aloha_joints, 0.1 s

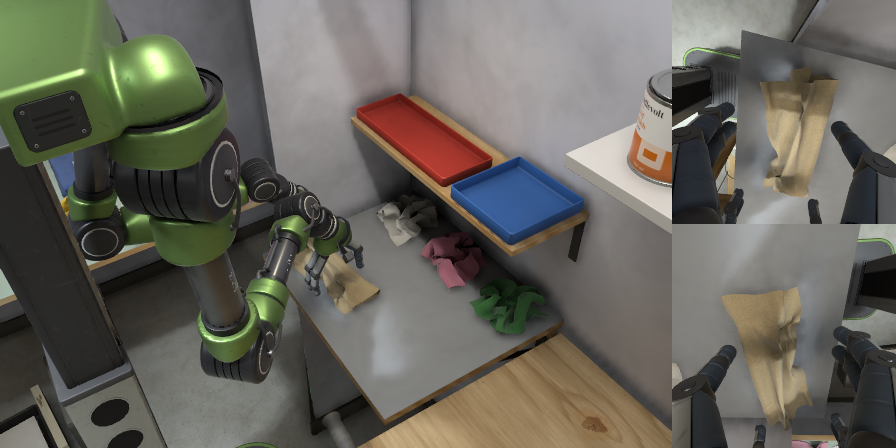R joints -46 -1 99 -29 -68 -133, 417 53 970, 2 0 -100, -100 -6 -2, 108, tips 0 -63 146, 12 61 147, -12 62 147. L joints -6 -21 117 -10 -55 -165, 400 203 970, 3 0 -100, 99 11 3, 107, tips 0 63 146, 12 -62 147, -12 -61 147. Torso joints 816. Base. Camera -50 -884 1997, 35 68 -64, 86 -50 -7
[-0.110, -0.373, 2.045, -0.176, -0.961, -2.874, 0.85, 0.000, 0.063, 0.146, 0.012, -0.062, 0.147, -0.012, -0.061, 0.147, -0.803, -0.021, 1.728, -0.509, -1.183, -2.328, 0.85, 0.000, -0.063, 0.146, 0.012, 0.061, 0.147, -0.012, 0.062, 0.147, 0.816, 0.000, 0.000, 0.000]

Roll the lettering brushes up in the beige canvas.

[-0.109, -0.360, 2.044, -0.176, -0.942, -2.882, 0.90, 0.000, 0.066, 0.146, 0.012, -0.065, 0.147, -0.012, -0.066, 0.146, -0.789, -0.011, 1.727, -0.524, -1.162, -2.336, 0.91, 0.000, -0.067, 0.146, 0.012, 0.065, 0.147, -0.012, 0.066, 0.146, 0.816, 0.000, 0.000, 0.000]
